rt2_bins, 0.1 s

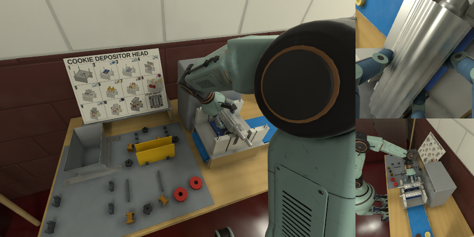R 443 -134 992, -1 -62 -78, 1 78 -62, 59, tips 0 -37 151, 31 23 149, -28 24 149. Base. Camera 57 186 1437, 68 -21 -70, -29 -96 0

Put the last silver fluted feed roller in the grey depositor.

0 128 128 126 128 128 128 177 128 128 128 128 128 128 128 128 128 128 128 128
